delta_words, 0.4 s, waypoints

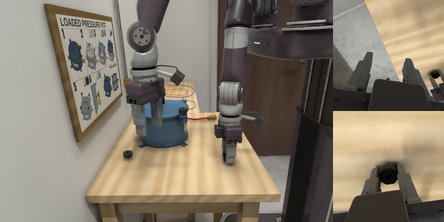R 182 402 625, 0 100 0, -4 0 100, 32. L -60 227 518, -1 100 0, 58 1 81, 55. Base. Camera 1243, -2 34 94, 100 7 0

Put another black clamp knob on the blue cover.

R near 1 tipaway 0 close 12 L right 0 B500500500
